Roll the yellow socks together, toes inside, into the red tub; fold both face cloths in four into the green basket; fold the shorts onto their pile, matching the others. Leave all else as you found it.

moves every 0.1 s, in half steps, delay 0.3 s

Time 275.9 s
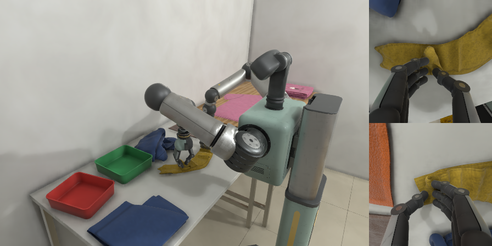C524 R533687576499600499459499409007t500486645i523511647m500511647r477511647e592582607 L498684527500600500596500527008t500513645i523488647m500488646r477488646e477575466

R502504499 Lt500501500
Rt500501499
Ri500502501 Li500499500
hold
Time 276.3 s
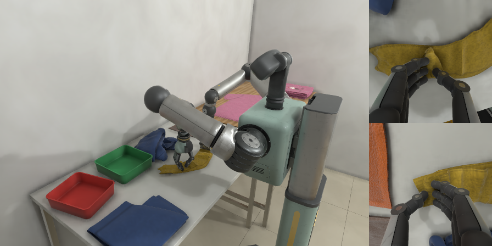C524 R533688575499600499459499409007t500486645i523510646m500511646r477511646e592582607 L498687527500600500596500527007t500513645i523489646m500488646r477488646e476576466

hold
Ri500503501
Li500499501
Ri500503502
Rr500501500
Rt500499501m500501501 Lt500502501i500498501
Ri500503502r500501501 L498502496
Ri500504502 L492502497
L484502495
Rm500501500 L477502494
Ri500504502 L472502494500502500500
L470502495
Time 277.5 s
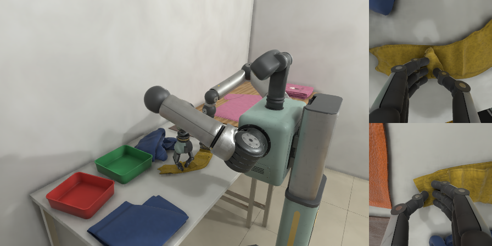C524 R533688575499600499459498409007t500487645i523511646m500511647r477512647e592582607 L498687527500600500596500527009t500514645i523489646m500488646r477488646e476576466

Rr500501500 L470504495500502500500
L470504493t500499500e500498496
Ri500504502 L471504492498502501500
L471504492498502501500
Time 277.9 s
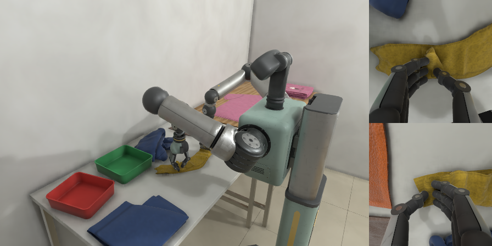C524 R533688576499600499459498409007t500487645i523511646m500511647r477511647e592582607 L492687526500600500597500526009t500515645i523489646m500488646r477488646e475576464

Ri500505502 L477504494t500498499
L481504494t500497499
L487504496
Ri500504502r500499499
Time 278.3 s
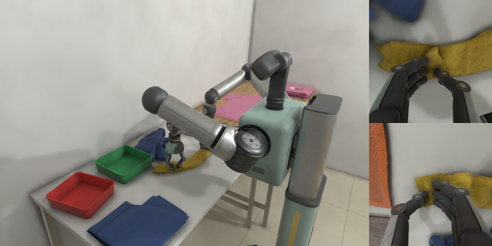C524 R533688575499600499459498409007t500487645i523511647m500512647r477512647e592582607 L486687525500600500597500524010t500516646i523488647m500488646r477488646e474576462

Lt500496499i500500499
hold
Rt500500499 Lt500495499i500501500
Ri500503502
